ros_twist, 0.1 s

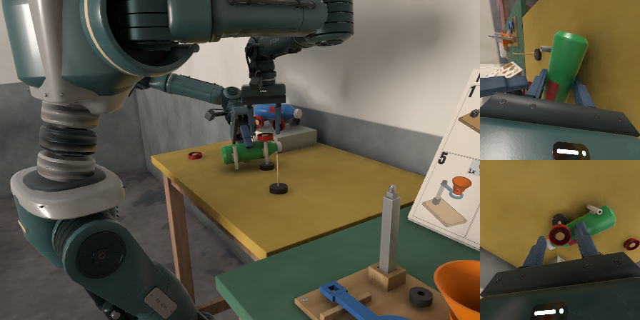R 437 -51 106, -1 -1 -100, -75 66 0, 56. L 413 -4 45, -36 -73 -57, 25 51 -82, 48. Base. Camera -246 -793 353, 59 74 -31, 77 -64 -6

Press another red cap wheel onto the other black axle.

right_twist: {linear: {x: 0.000, y: 0.000, z: 0.000}, angular: {x: 0.00, y: 0.00, z: 0.00}}
right_gripper: {position: 0.060}
left_twist: {linear: {x: 0.000, y: 0.000, z: 0.000}, angular: {x: 0.00, y: 0.00, z: 0.00}}
left_gripper: {position: 0.047}
cmd_vel: {linear: {x: 0.000, y: 0.000}, angular: {z: 0.00}}
